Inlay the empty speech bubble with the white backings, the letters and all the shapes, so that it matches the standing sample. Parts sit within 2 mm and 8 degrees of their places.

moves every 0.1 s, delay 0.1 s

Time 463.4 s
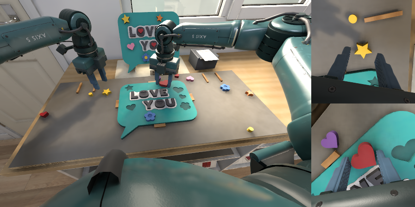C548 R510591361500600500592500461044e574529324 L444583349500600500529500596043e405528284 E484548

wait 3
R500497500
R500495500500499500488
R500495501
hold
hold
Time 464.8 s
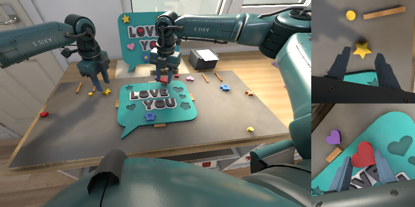C548 R511585360500600501591500458038e575526323 L446586349500600500529500596043e406529285 E484548

R526500486500528500500
R525504487500527500500
R521508489499523500500
R514509492499516500500
R508509495500510500500
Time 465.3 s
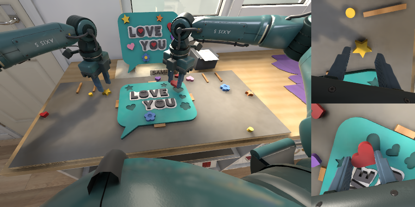C548 R522585354500600501564501423038e588526319 L447586349500600500529500596043e406529286 E484548

R503505498
R501502499
hold
R500500500
L500502500
R500503500 L500508501
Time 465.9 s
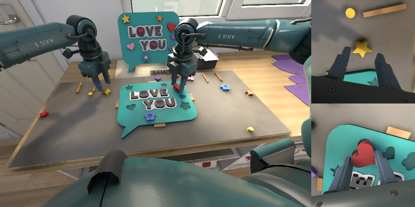C548 R524588353500600501557501418038e590527317 L447586349500600500529500596043e406529285 E484548

R500506499499499500500 L500514501
R500507499 L500515500
R500506500 L500513500
R500505500 L500509500
R500505500e499497500 L500505500
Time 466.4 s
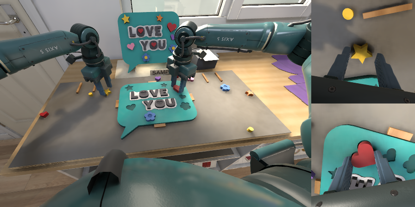C548 R524590352500600500558500418038e590529318 L447592349500600500529500596043e406532286 E484548

R500503500500500501500e499497500 L500502500
Re500501500
hold
hold
R500501500500500500510 L500500500500500500485
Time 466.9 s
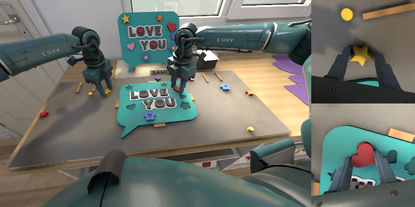C548 R524591353499600500558500418038e590528318 L447593349500600500529500596043e406533286 E484548

R500501500500500500505
hold
hold
R500500500 L500499500
R500492500 L500492500500500500493
